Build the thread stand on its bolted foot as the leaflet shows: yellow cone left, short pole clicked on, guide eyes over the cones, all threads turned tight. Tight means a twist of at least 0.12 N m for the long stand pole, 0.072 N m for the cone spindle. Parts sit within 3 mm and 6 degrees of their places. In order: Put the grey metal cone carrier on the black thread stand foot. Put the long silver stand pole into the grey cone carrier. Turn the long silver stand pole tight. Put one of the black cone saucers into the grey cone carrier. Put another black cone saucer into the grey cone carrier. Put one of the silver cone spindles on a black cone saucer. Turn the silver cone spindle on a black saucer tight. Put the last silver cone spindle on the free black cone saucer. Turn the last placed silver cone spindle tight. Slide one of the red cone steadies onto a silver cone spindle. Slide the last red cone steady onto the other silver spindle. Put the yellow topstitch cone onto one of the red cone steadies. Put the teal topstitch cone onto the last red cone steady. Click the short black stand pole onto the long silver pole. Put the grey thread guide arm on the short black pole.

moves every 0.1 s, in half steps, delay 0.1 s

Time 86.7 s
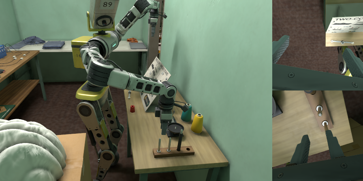C526 R535641425500600500499500400034e470561408 L535566638500600500485500401110e510510570

R488518482
R496508494500496500500
hold
hold
R500518500
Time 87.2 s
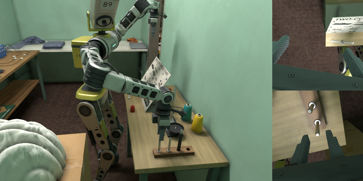C526 R532645421500600500506500400034e467563407 L535566638500600500485500401110e510510570

R500536500e516506503
R500542500e517506505
R502536501
R500522500
hold
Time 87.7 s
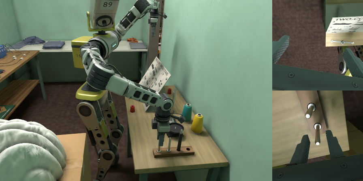C526 R532653421500600500506500400034e470565408 L536566638500600500485500401110e510510570

hold
hold
R500500500500500500466
hold
hold
hold
